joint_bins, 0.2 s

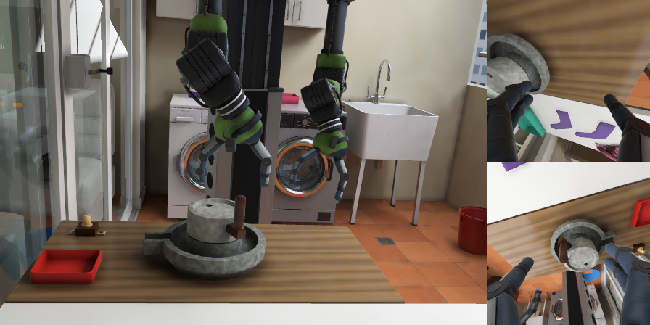R joints 20 36 59 40 -102 109, 612 -344 267, -27 8 -96, -44 -89 5, 108, tips 0 -63 145, 12 62 147, -12 62 147. L joints -38 4 92 -28 -83 -69, 483 -58 181, 21 -40 -89, 45 85 -27, 108, tips 0 63 146, 12 -62 147, -12 -62 147. Torso joints 834. Base. Camera 1428 -695 545, -88 40 -27, 40 92 6

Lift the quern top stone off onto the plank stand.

140 115 143 136 134 144 218 128 128 128 128 128 128 128 128 128 117 129 126 123 142 117 218 128 128 128 128 128 128 128 128 128 128 128 128 128
